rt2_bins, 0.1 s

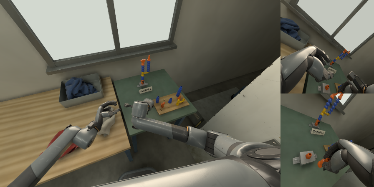R 501 -122 890, 3 -5 -100, 79 -61 6, 11, tips 17 33 123, 25 59 124, 6 61 125, -13 40 64. L 488 67 996, 34 -92 -18, -94 -35 0, 33, tips 17 -22 124, 26 -72 125, 6 -72 125, -13 -40 67. Base. Head -10 51. Camera 124 -14 1542, 62 -11 -78, -17 -98 0

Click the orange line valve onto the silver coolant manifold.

0 137 136 133 128 128 130 255 128 129 128 128 127 128 128 128 128 128 129 127 128 128 128 128 128 128 166 128 128 128 128 128 128 128 128 128 128 128 128 128 128 128 128 128
